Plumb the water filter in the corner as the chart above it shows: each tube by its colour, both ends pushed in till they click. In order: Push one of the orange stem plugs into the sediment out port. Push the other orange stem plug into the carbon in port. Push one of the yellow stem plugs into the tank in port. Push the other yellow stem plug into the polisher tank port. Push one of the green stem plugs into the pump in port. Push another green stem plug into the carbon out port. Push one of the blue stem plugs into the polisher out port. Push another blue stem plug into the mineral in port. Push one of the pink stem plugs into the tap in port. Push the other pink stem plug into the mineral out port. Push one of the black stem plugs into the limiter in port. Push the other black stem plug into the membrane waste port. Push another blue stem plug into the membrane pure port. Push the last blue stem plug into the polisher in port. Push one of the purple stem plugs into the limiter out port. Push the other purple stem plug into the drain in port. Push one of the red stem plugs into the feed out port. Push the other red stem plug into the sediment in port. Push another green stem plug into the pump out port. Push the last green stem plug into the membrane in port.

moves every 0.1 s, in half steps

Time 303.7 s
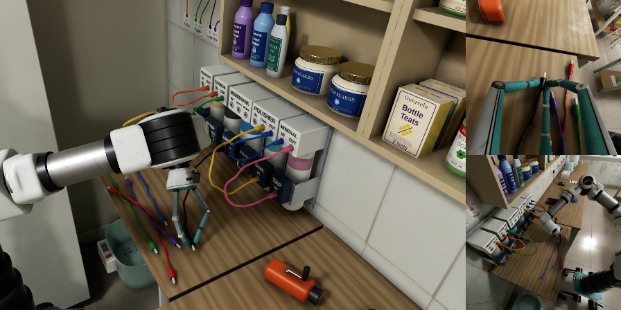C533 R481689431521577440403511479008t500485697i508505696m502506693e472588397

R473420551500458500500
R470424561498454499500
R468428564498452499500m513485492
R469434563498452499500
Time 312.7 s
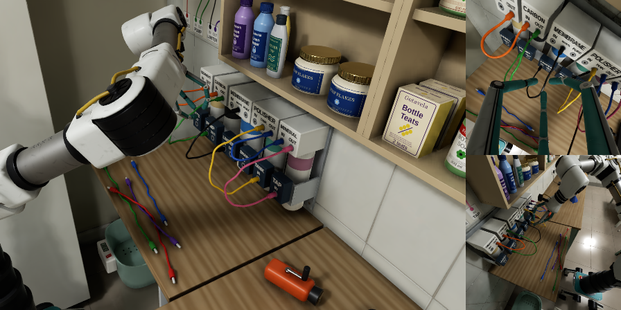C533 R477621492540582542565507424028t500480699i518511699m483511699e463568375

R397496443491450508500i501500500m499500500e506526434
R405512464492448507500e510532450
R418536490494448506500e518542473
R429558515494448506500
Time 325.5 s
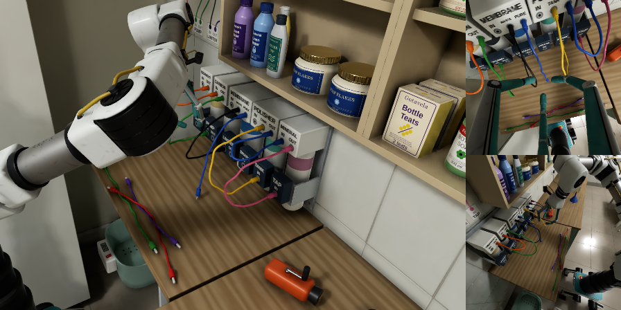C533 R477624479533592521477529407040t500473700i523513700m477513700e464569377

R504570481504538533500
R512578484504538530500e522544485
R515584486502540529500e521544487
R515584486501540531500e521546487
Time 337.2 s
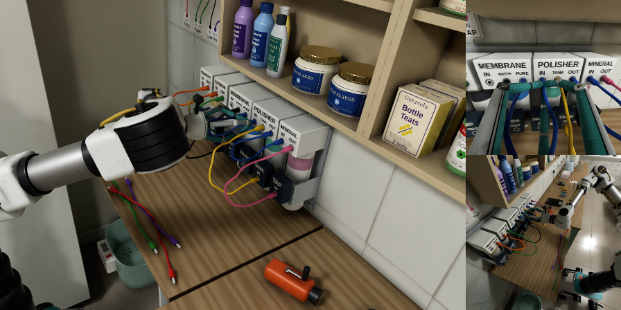C533 R517629493588512546535549420003t500493697i507504697m494506699e469579382

R515500511
R505500503
R497500498
R491498495
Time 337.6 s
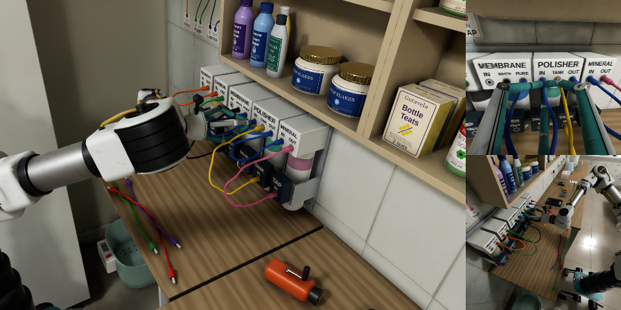C533 R517629493588512546535549420003t500492697i507503697m494506699e469580381

hold
R490498497
hold
hold
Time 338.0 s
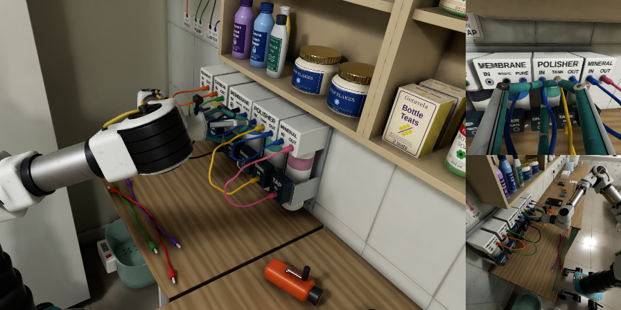C533 R517629492588512546535549420003t500492698i507503698m494505699e470580381

Ri477488490m524484488
R494496499t500510496i485492493m516489492
Rt500497500i500501499m500498498
Rt500488501i511508501m489505500
R492496498t500487502i513509502m487506501
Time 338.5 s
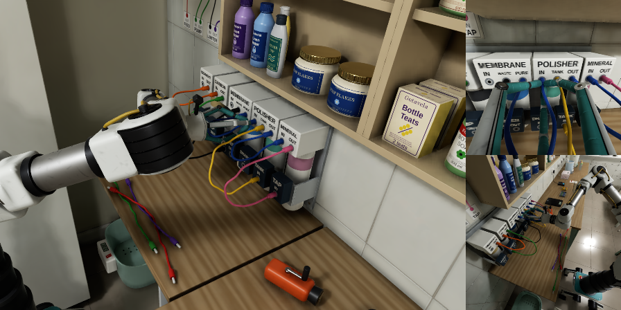C533 R516629492588512546535549420010t500487698i509505698m491506698e470579380

R489496496m489506502
R476498486t500498501i503502501m496502501e498494487
R458500473499500502500e496492484
R438498460495500504500m501499500e492484474
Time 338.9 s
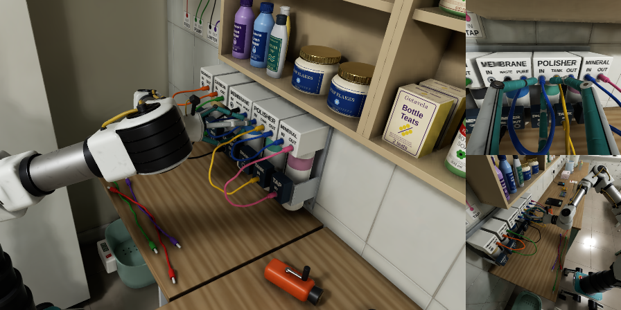C533 R514629490588513546535549420031t500478700i519511700m481511700e469579379

R426498453491500511500e488482468
R429494455485502522500e484472460
R437494461480502530500e479468460
R449490468475502536500
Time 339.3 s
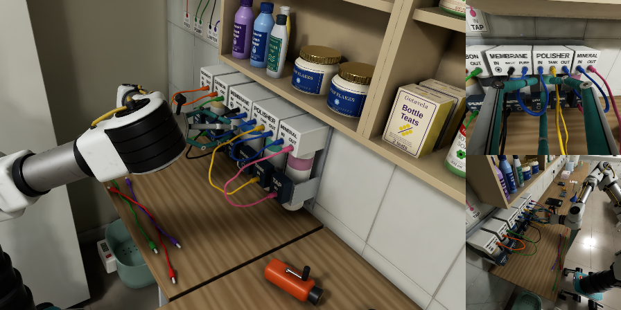C533 R503630483586523545530547417030t500479700i519511700m482511700e467574374

R453490473474500538500
R458488476473500540500
R459490479474500541500
R459490479474500541500
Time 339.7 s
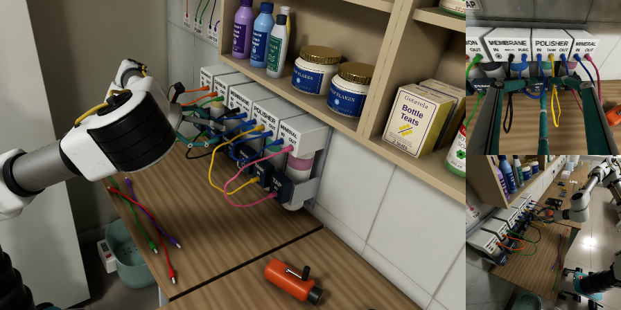C533 R496631478579547539521540411030t500479700i519511700m482511700e463570369

R459490479474498541500e489490475
R455490474474498541500e490490478
R450492474475496539500
R441500478472488528500
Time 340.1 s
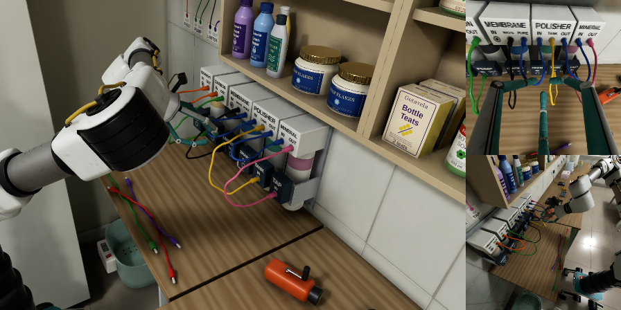C533 R489631474566568532514531406030t500479700i519511700m482511700e461567366

R436512486471478518500
R433522496469468510500
R434530506469462505500
R438532511470460504500
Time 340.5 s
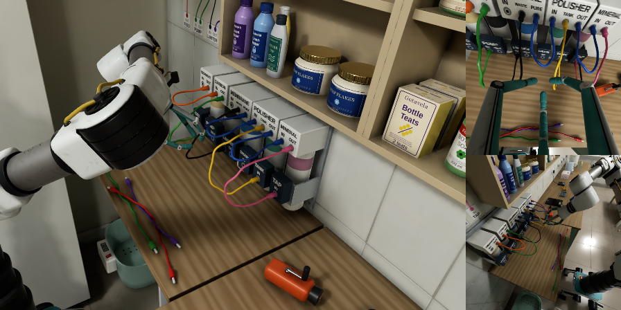C533 R478634472556578529525517405030t500479700i519511700m482511700e461567367

R442532513470458504500
R445530512471458502500e504502516
R446528513473456503500
R449526512475456504500
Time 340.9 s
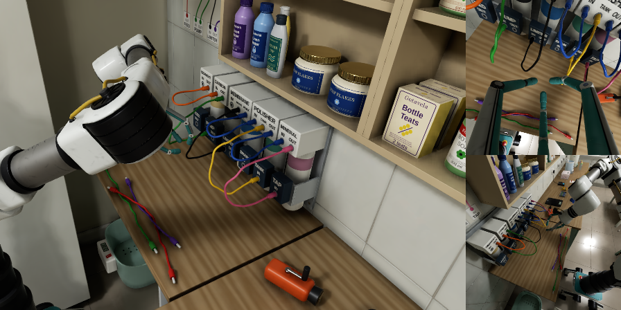C533 R470640474548583528546503411030t500479700i519511700m482511700e462567371

R452526511475456504500
R455526511476456505500
R457524510477458503500
R467516509485468503500
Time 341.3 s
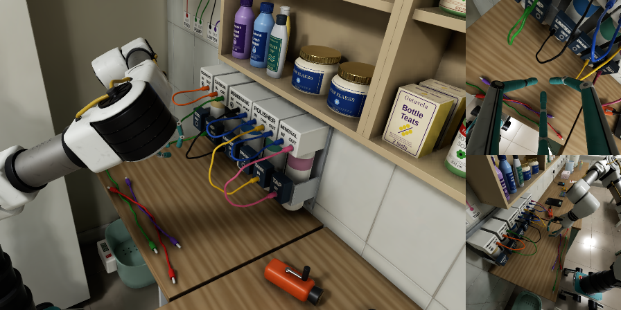C533 R462645476540588527566493425030t500479700i519511700m482511700e463569374

hold
R489502503
hold
hold
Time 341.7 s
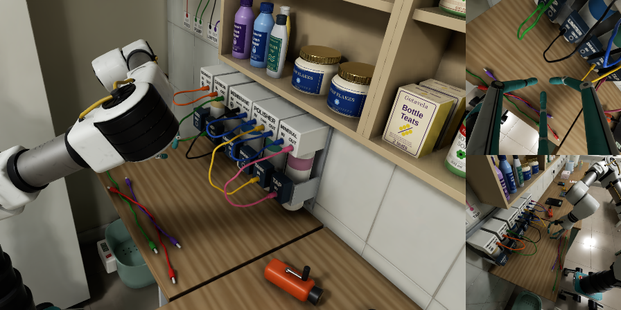C533 R460646477537589527572491431030t500479700i519511700m482511700e464569375

hold
R485506503493486500500
R473514507487472502500
R462520510482460503500e509512512
R459524511481456505500e510516515
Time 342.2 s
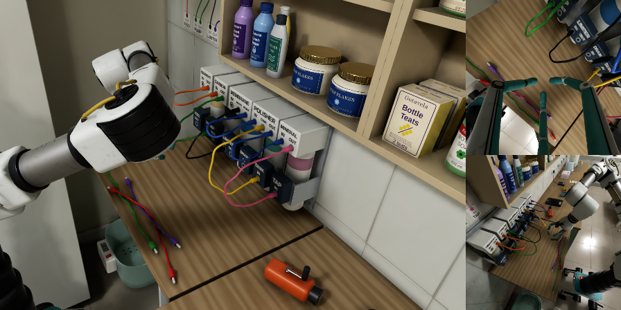C533 R457648477533591526579488440030t500479700i519511700m482511700e465570377

R457524510483454506500e511518513
R457524510484452504500
R457524510485452505500
R457524510485450505500
